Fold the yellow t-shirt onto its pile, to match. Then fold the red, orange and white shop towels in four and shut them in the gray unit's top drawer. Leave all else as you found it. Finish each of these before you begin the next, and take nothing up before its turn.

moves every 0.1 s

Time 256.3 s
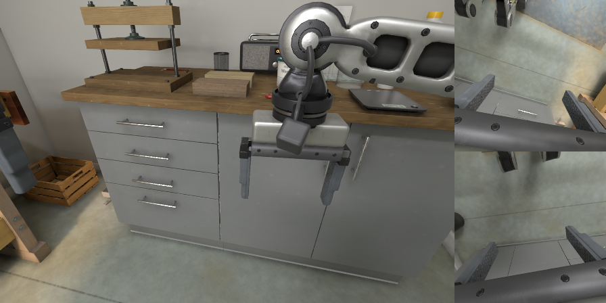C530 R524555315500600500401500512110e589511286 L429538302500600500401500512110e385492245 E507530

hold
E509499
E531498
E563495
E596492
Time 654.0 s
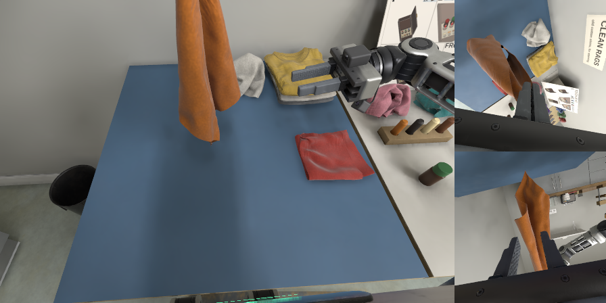C555 R535567341402516488512500401034e613553279 L490508339535585540548447570002e411486284 E495555

R499502499500497501500 L500500499507516508500
L500500499507516508500
R500502499500498500500 L500500498506515507500e499499499
R500502499500498500500 L500500498505514506500
R499502499500498501500 L500500499505513506500
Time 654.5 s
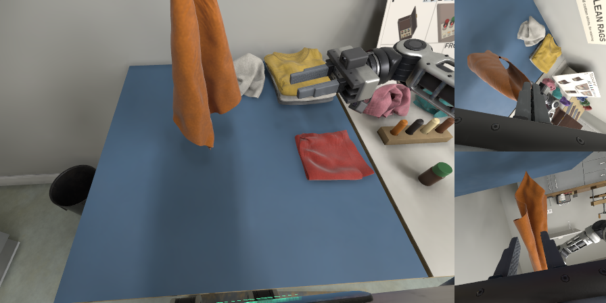C555 R535568340402516484516500401034e612554281 L490508338535585540572448547002e411486285 E495555

R499501500500498501500 L500500499505512506500
R499501499500498501500 L500500499505512506500
R500501499500498500500 L500500499505511505500
R500501500500498500500 L500500499504510505500
R500501500 L500500499503509504500
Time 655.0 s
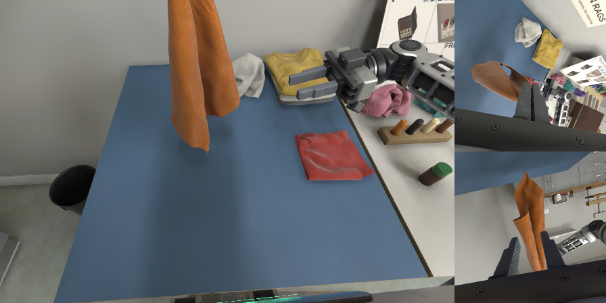C555 R534569340403515481520500402034e610555282 L490508338535585540584453527002e411487285 E495555

R499501499500499501500 L500500500503508504500
L500500500503506503500
R499500500500499500500 L500500499502505502500
R500501500 L500500499502504502500
L500500500501503501500
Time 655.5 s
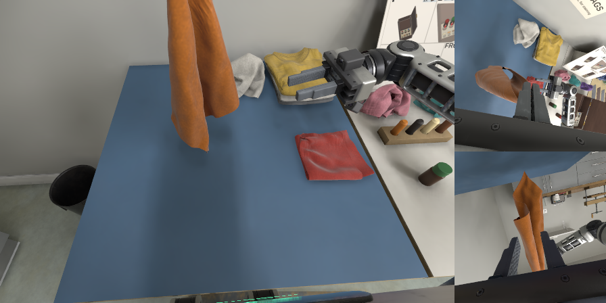C555 R534569340403514479521500402034e609555282 L490508338534585540588456516002e411488286 E495555

L501500500501502501500
hold
hold
hold
hold
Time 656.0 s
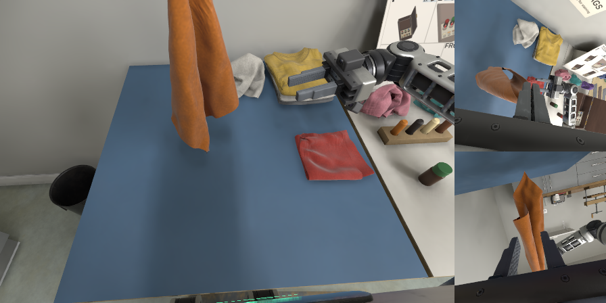C555 R534569340403514479521500402034e609556282 L490508338534585540589457515002e411488286 E495555

hold
hold
R493500500499501505500 L500495499
R487501501498502510500e489519498 L500490498
R484502501498502512500e485525497 L500487498
R484503501498502512497e483526496 L500488499
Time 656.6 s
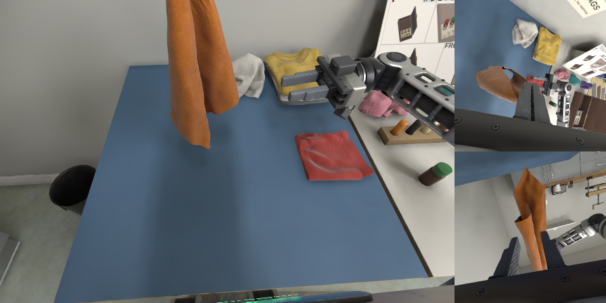C555 R530570340402503481519500402034e606562282 L490505337535585540589456515002e412487285 E495555

R484502501498502512497e482525496 L500488499
R484502501497502511500e481524495 L500488499e503492497
R484501500498502512500e479524495 L500488498
R483500500498502513500e476524494 L500487498
R483500501498502513500e473524495 L500487499
